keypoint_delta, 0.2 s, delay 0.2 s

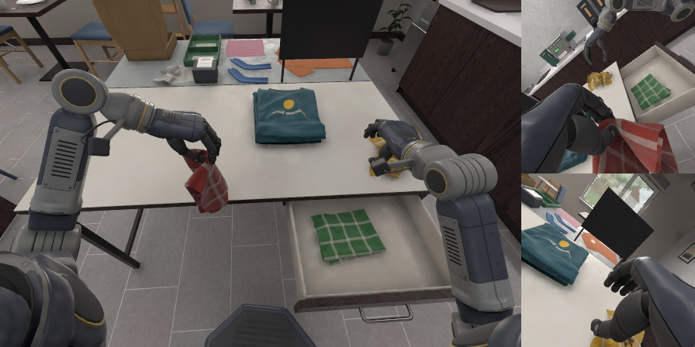R 293 408 406, -2 88 47, -5 -47 88, 52, tips 15 13 125, 21 81 125, 4 80 125, -13 81 122, -28 83 109. L -121 368 326, 26 96 3, -96 26 -13, 0, tips 16 -44 121, 21 -58 125, 4 -57 124, -13 -54 122, -28 -56 110. Base. Head 5 52. Camera 1430, 0 79 61, 100 0 0

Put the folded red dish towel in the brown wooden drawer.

R503501499500501497500497505t500500500i500500500m500500500r500500500l500500500 L504499499494502500502500502t500488495i499510496m500504498r500499500l500500500 B493394486 E500500
